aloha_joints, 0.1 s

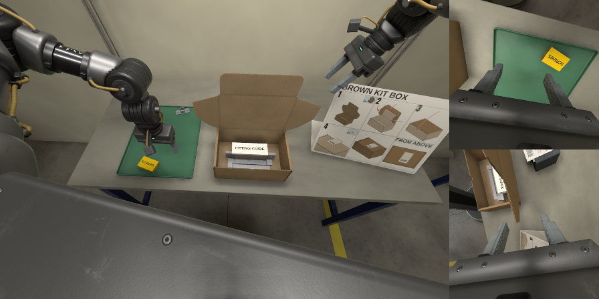R joints 108 17 -125 51 -62 54 32, 668 -203 325, -8 41 -91, 98 19 0, 60. L joints 98 46 -122 128 -67 -12 -2, 396 312 147, 2 2 -100, -16 99 2, 77. Torso joints 882. Base. Head 14 59. Camera 116 16 702, 51 12 -85, 24 -97 0
[1.715, 0.799, -2.126, 2.235, -1.166, -0.212, -0.036, 0.70, 1.885, 0.294, -2.182, 0.897, -1.083, 0.945, 0.565, 0.55, 0.882, 0.000, 0.000, 0.000, 0.237, 1.022]

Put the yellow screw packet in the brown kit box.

[1.749, 0.846, -2.155, 2.248, -1.158, -0.200, 0.098, 0.70, 1.895, 0.292, -2.187, 0.895, -1.088, 0.955, 0.564, 0.55, 0.876, 0.000, 0.000, 0.000, 0.235, 1.022]
